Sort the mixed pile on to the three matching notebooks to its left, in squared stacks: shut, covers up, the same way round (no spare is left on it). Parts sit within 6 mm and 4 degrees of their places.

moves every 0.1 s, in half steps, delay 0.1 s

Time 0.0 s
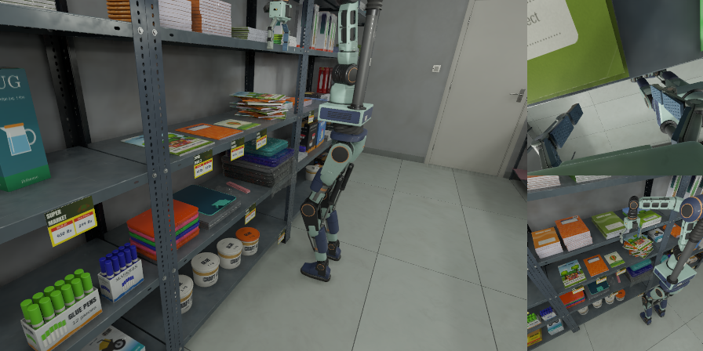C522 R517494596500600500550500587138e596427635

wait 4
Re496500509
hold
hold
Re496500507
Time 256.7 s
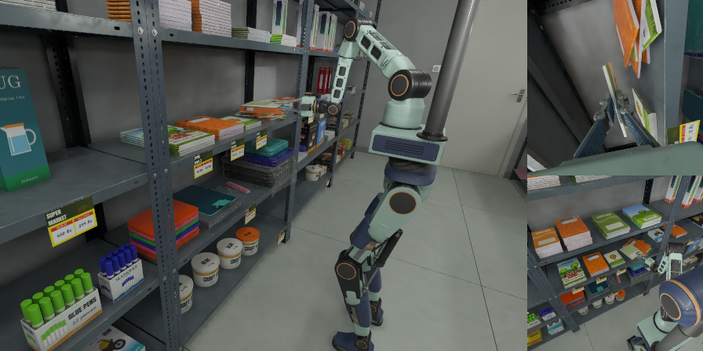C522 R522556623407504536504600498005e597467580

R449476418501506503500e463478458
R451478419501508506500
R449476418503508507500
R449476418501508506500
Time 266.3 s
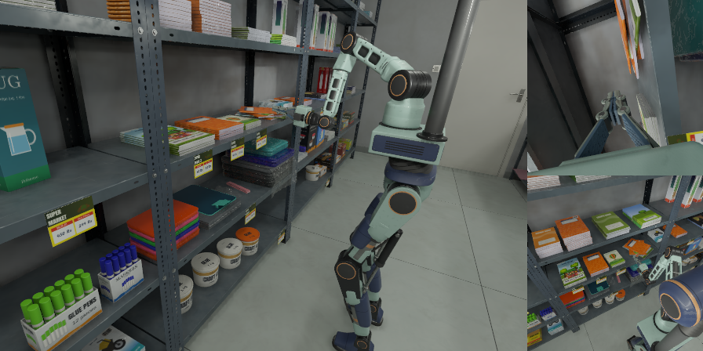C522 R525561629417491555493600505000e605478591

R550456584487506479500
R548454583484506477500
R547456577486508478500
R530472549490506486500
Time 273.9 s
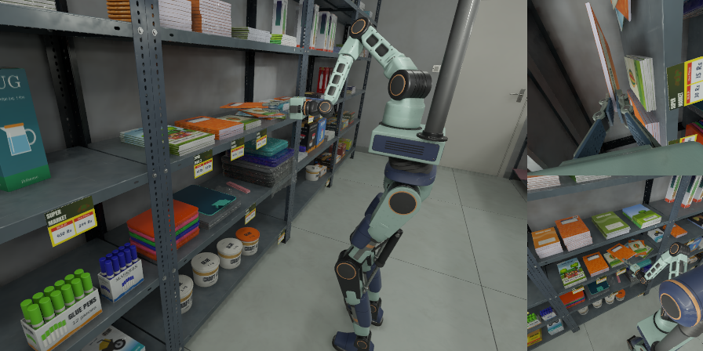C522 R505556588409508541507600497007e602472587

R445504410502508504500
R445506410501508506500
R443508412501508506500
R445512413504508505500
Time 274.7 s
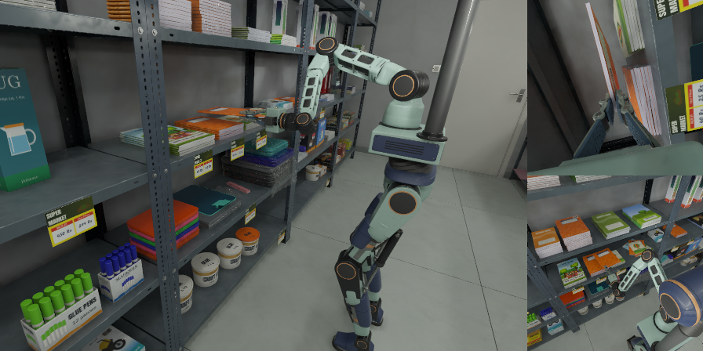C522 R483561552416501555501600499007e565496570

R447518414504508505500
R451520419504508505500
R457524428502506504500
R474532456502502501500
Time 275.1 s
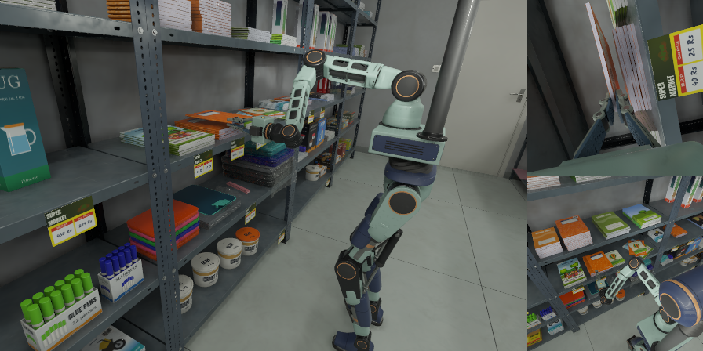C522 R472566534421498561498600501007e551509553

R492536487500502500517
R500524500
hold
R500502500
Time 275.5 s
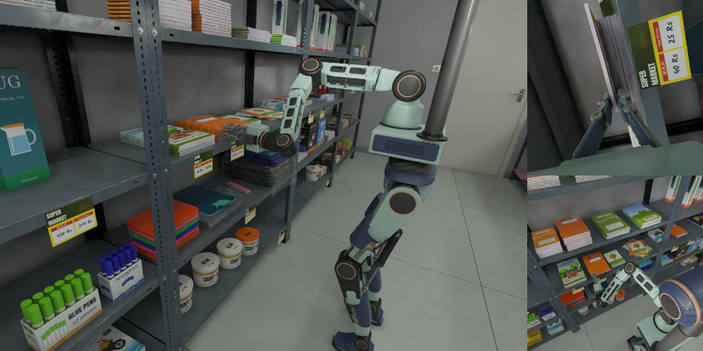C522 R471571532421498562498600501023e550513550

R505502496
R535502473499500497500
R564500454498500496500
R558492486492496490500e509470516
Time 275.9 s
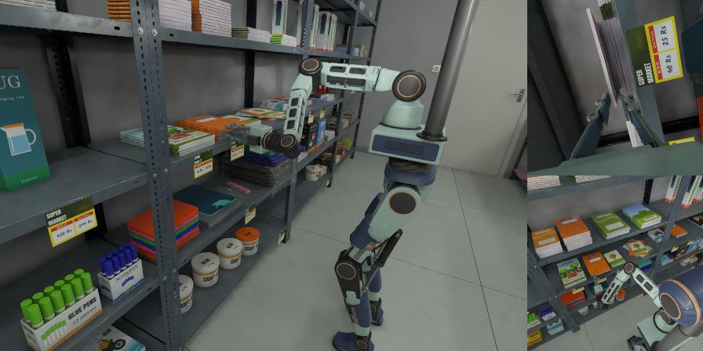C522 R478571526421500561500600500024e549513549

R534486532487490484500e534442561
R523482556486488481500
R523480556487488479500
R523480552489488481500
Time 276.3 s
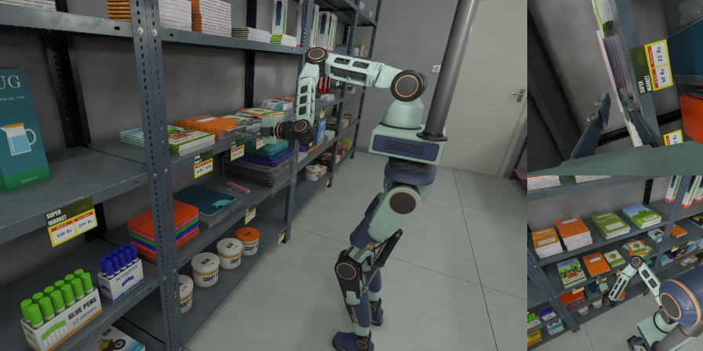C522 R484568536417517554514599491024e559499563

R522482550489488481500
R513490531493492488500
R505498511498498496500
hold
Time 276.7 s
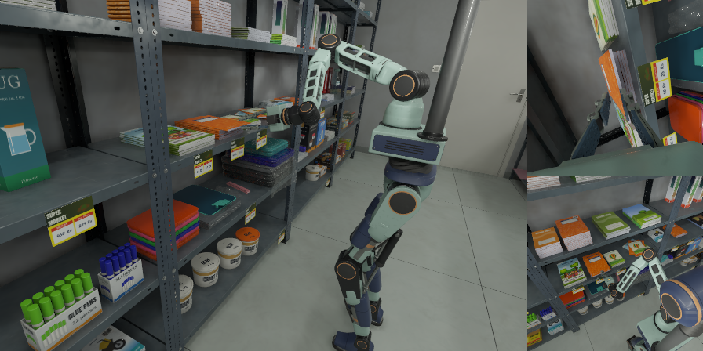C522 R487566542416527548524596486024e569489572

hold
R496500517
R491500532
R478498533
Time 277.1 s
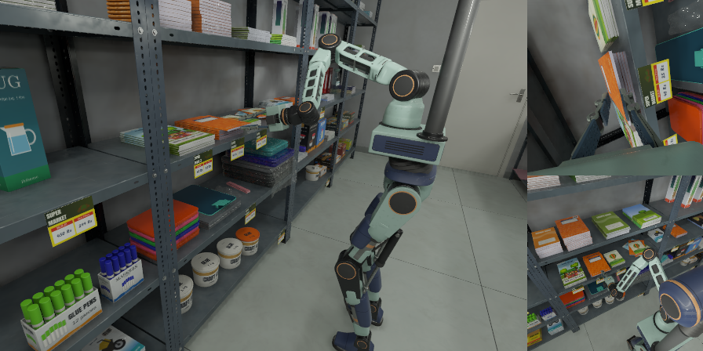C522 R486566546417527548523596486024e571489574

R467498524
R461500519
R464500517
R478500512
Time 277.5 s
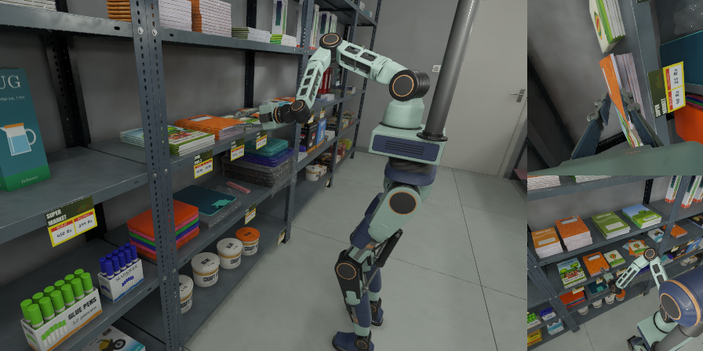C522 R479566551417527548523596486024e571489574

hold
R500498500
hold
R499498504498500499500
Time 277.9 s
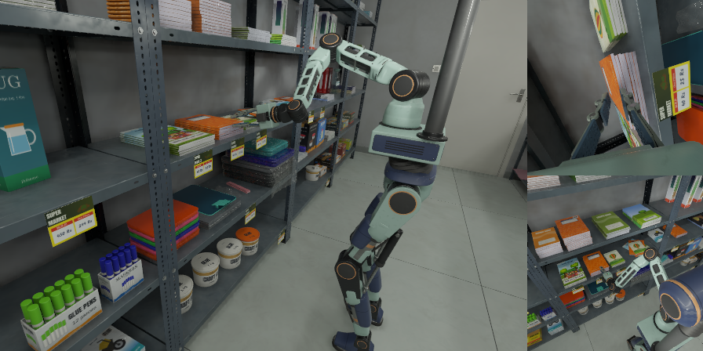C522 R478566551417527548523596486024e571488574

R499484526496500495500
R499472552495500489476e550460526
R493478579494500487500
R483492594493500486500
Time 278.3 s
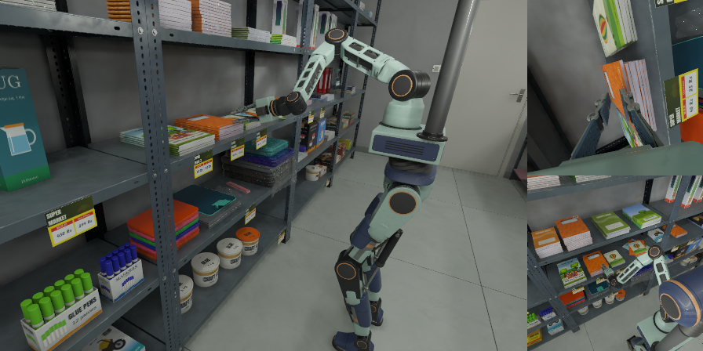C522 R477562562419534548530594483016e580482579

R470500595492498487500
R459502590494498491500
R448504585
R440508575e493528510
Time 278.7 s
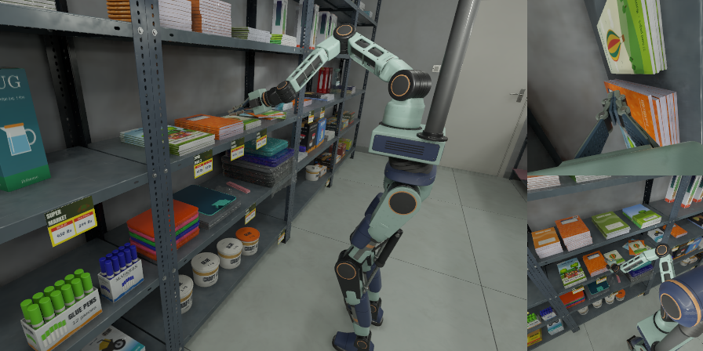C522 R468562582421542546536591479000e586480582

R453520553e486538510
R471530533500500500500
R487522513
hold
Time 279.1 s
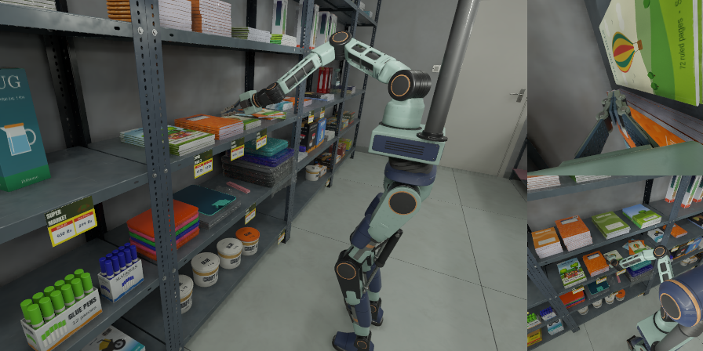C522 R460567590421542545536591479000e583486584

hold
hold
R500484500
R496472492
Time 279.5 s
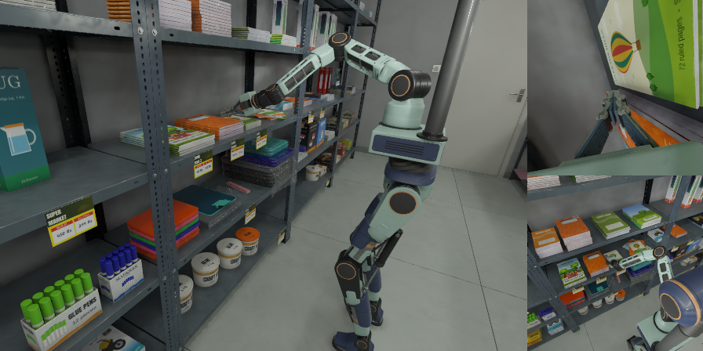C522 R460566590421542545536591479000e583485583

R474476459
R451490422498498499500
R440496407e441514456
R445500410500498500500
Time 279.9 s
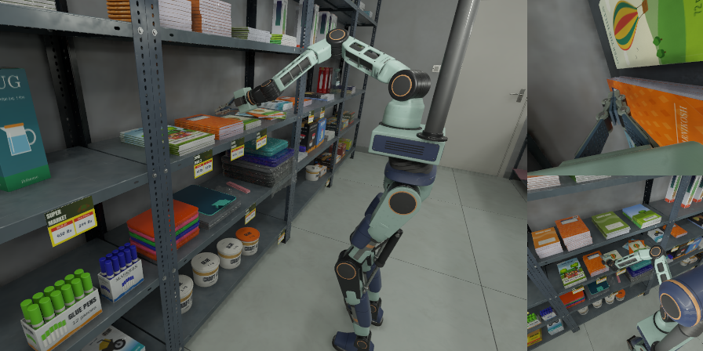C522 R452562577421542545537591479000e575485576

R457520438
R472536469
R488526489
R498508496
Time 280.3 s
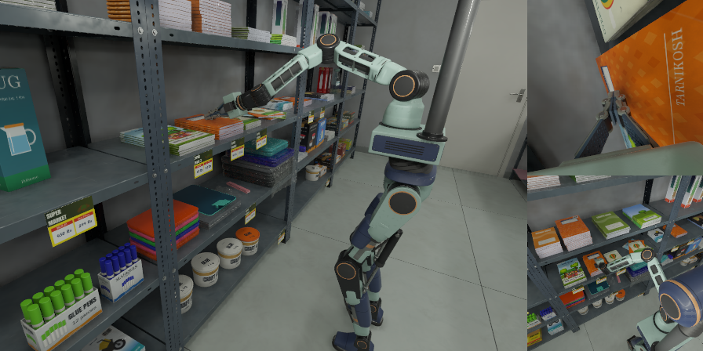C522 R445567568421542544537591479000e567490571

R501504498500498500500
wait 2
R500506500
R502508497
R518510483
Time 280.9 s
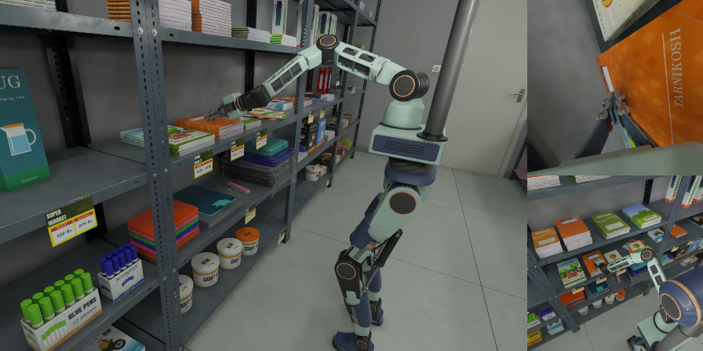C522 R445567568420541544536591480000e567490571

R537510469
R544510462
R542510466
R526510479
